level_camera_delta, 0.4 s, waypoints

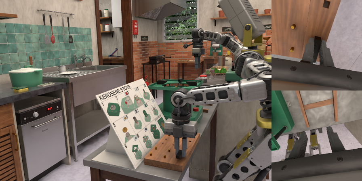R 394 166 1518, 0 100 0, 43 0 90, 45. L 151 405 802, 0 100 0, 90 0 -44, 13. Base. Camera 1207, -1 20 98, 100 4 0

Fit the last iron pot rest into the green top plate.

L500472506500510500487
